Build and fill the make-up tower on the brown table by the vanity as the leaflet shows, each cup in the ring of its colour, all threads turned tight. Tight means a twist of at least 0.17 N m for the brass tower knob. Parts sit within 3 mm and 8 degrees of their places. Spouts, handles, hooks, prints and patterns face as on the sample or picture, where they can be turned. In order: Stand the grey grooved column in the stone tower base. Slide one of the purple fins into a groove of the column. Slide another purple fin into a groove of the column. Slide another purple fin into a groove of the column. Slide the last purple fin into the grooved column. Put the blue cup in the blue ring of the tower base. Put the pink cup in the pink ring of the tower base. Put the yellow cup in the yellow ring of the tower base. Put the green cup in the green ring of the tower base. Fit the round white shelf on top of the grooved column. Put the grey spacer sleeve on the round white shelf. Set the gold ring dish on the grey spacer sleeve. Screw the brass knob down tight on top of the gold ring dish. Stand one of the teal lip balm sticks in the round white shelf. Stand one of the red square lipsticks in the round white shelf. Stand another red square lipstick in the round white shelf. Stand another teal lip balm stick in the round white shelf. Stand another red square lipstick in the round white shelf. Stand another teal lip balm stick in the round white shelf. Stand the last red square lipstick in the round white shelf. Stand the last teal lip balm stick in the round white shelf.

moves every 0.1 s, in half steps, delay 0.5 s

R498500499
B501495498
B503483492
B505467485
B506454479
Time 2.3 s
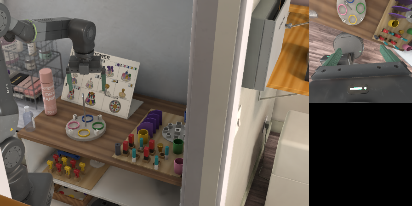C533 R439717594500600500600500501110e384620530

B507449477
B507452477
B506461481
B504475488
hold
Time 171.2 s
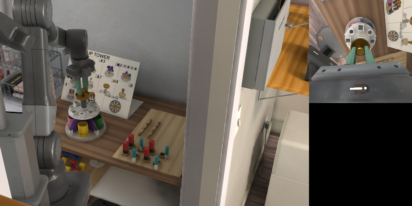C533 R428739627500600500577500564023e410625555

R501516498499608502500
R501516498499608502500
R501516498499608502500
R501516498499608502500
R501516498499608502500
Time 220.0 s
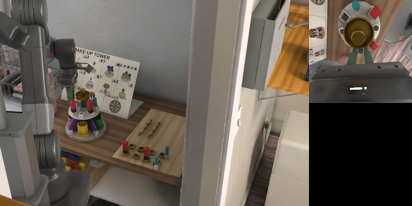C533 R415750628500600499494499400019e405627562

R501486498
R501472498
R501458498
R503446497
R512434489500502500500
R526428479500504500500
R547446461500508500500
R564472448500512500507
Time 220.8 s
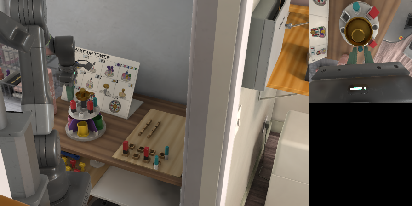C533 R415746628500600499494499400019e406626560

R576498439500514500500
R581518437500514500500
R581530437501514498500
R578536438501514498500
R578540440498514499500
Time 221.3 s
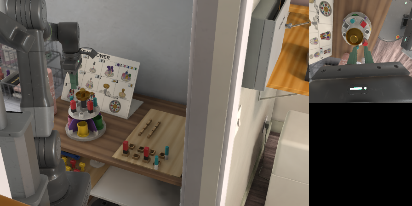C533 R425730620500600500488500401019e409622543

R578544440498514499500
R575548441501512498500
R573550440501512498500
R570558444499512497500
R566564449499512497500
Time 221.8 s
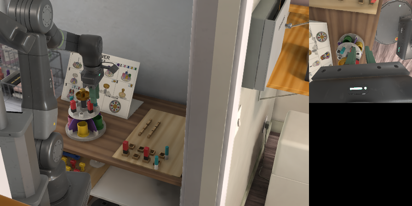C533 R447738603499600500475500403026e414621539

R555570457500510500500
R540572469501506498500
R523558482499504497500
R507538492
R501520498
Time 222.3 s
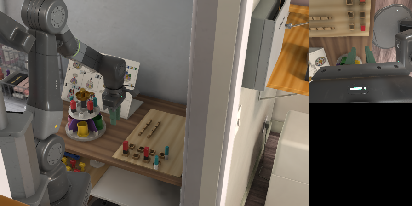C533 R466751588500600500464500407026e421622544

hold
hold
hold
hold
hold
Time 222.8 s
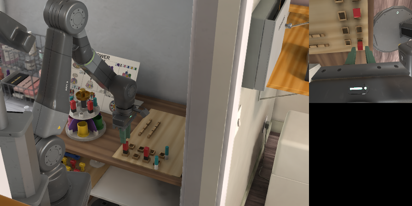C533 R473766582500600500460500408026e434628555

hold
hold
R498510499
R498522499
R498526499
R498524499
R498514499
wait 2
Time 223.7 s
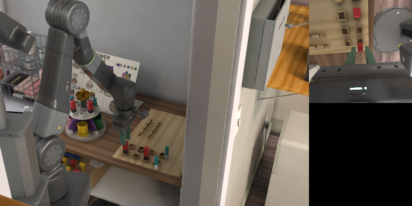C533 R473769583500600500460500408026e436629558

R498498499500500500486
hold
hold
hold
hold
hold
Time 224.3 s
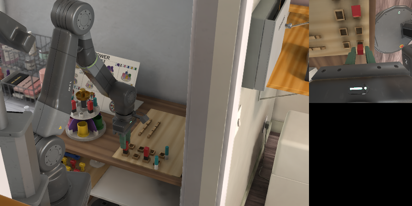C533 R473772583500600500460500408026e437631561

R500486500500500500496
R500472500
R495452502
R489436507500502500500
R476424521500506500500
R462416536500508500500
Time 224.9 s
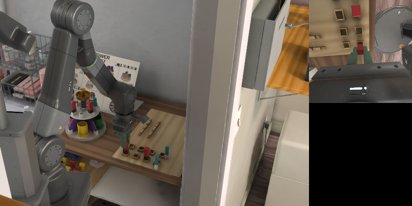C533 R473772583500600500460500408016e437631561

R450416546500510500500
R446422551502512501500
R443430556502514501500
R442432558499514502500
R439434560499514502500
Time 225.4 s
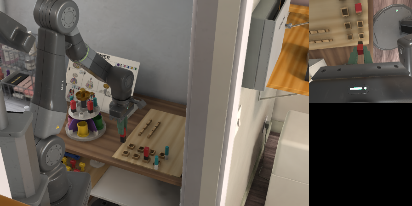C533 R470755586500600500457500410016e428625550

R437438561502514501500
R436442563502514501500
R436444565499516502500
R432450568499516502500
R430462569500516500500
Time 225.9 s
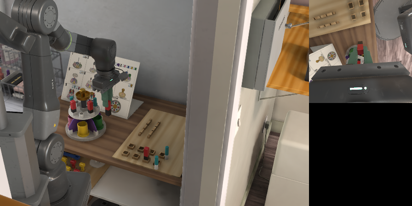C533 R453733603500600500445500416016e414621538

R430482569502516501500
R432506568502516501500
R445540555500514500500
R459570541500510500500
R475584525
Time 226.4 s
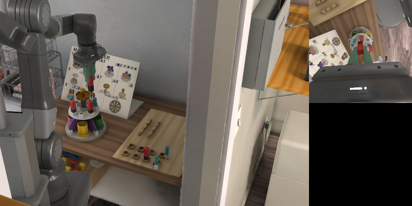C533 R434719622500600500433500425016e411621541

R488584511501502503500
R497566503
R500542500
R501518498
hold
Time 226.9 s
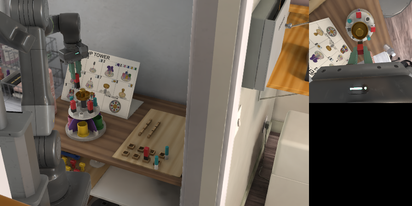C533 R420731636501600499426500433016e407625557

hold
hold
hold
hold
hold
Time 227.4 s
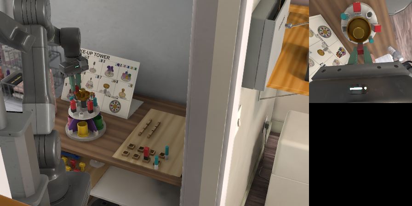C533 R420742636500600500425500434016e407628563

R501498496
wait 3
R498508499
R498516499
R498516499
R501512498
R501514498
R501516498
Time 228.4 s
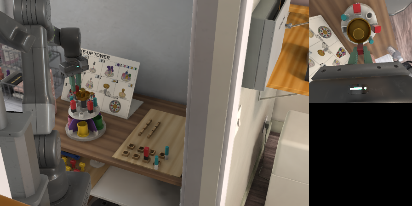C533 R420742636500600500425500433016e407628563

R501514498
R501512498
hold
hold
hold
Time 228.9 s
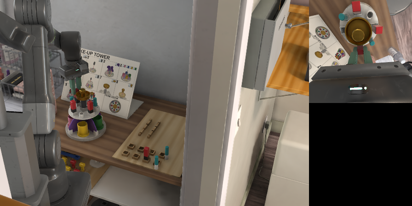C533 R420746636500600500425500433016e407629566

R499500497500500500510
R499500497500500500506
hold
hold
hold
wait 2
